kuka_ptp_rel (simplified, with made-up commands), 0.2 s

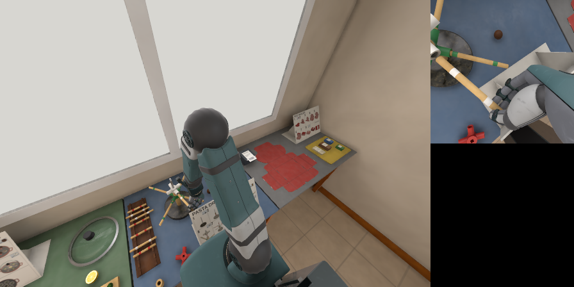R joints -9 27 138 16 83, 365 84 241, -20 57 -80, 20 -77 -61, 7, tips 16 35 124, 24 58 125, 7 57 125. Torso joints 803. Base. Camera 14 133 1001, 65 -35 -67, -48 -88 0

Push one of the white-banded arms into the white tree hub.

PTP_REL {A1 0.18, A2 -0.29, A3 -0.52, A4 0.83, A5 -0.18}
GRIP(0.0)
